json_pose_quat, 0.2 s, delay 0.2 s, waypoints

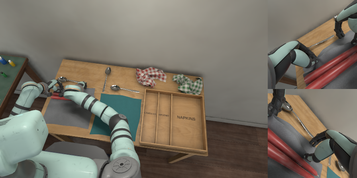R 503 99 22, 0 0 -100, 100 0 0, 34, tips 12 17 104, 18 63 105, 3 63 105. L 490 227 34, 2 -34 -94, -100 1 -3, 0, tips 13 -36 103, 16 -47 105, 4 -44 104. Base. Camera 56 -245 985, 47 3 -88, 13 -99 3
{"right": {"position": [0.503, 0.099, 0.022], "rotation": [0.001, 0.707, 0.707, 0.000], "gripper": 0.034, "thumb": [0.012, 0.017, 0.104], "index": [0.018, 0.063, 0.105], "middle": [0.003, 0.063, 0.105]}, "left": {"position": [0.490, 0.227, 0.034], "rotation": [0.113, 0.692, -0.700, 0.132], "gripper": 0.000, "thumb": [0.013, -0.036, 0.103], "index": [0.016, -0.047, 0.105], "middle": [0.004, -0.044, 0.104]}, "base": [0.000, 0.000, 0.000]}

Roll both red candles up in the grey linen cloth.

{"right": {"position": [0.503, 0.099, 0.010], "rotation": [0.007, 0.708, 0.706, 0.005], "gripper": 0.033, "thumb": [0.012, 0.016, 0.104], "middle": [0.004, 0.063, 0.105]}, "left": {"position": [0.490, 0.226, 0.034], "thumb": [0.016, -0.060, 0.090], "index": [0.017, -0.029, 0.096], "middle": [0.004, -0.037, 0.100]}}
